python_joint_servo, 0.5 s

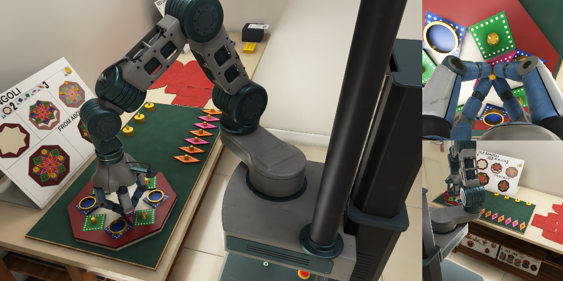R joints 40 -91 20 113 0 48 5, 412 170 53, 0 0 -100, 69 72 0, 10, tips 0 -16 156, 15 0 157, 0 14 157, -14 0 157. Torso joints 533. Base. Camera 7 636 665, 27 -76 -59, -95 -31 -4
arm.servo_j([0.701, -1.591, 0.343, 1.965, 0.003, 0.838, 0.080])
arm.gripper.move(0.010)
arm.move_thumb(0.000, -0.016, 0.156)
arm.move_index(0.015, 0.000, 0.157)
arm.move_middle(0.000, 0.014, 0.157)
arm.move_ring(-0.014, 0.000, 0.157)
torso.move(0.533)
base.move(0.000, 0.000, 0.000)

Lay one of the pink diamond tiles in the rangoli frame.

arm.servo_j([0.700, -1.586, 0.361, 1.968, 0.000, 0.817, 0.074])
arm.gripper.move(0.000)
arm.move_thumb(0.000, -0.012, 0.155)
arm.move_index(0.006, -0.001, 0.153)
arm.move_middle(-0.001, 0.006, 0.153)
arm.move_ring(-0.006, -0.001, 0.153)
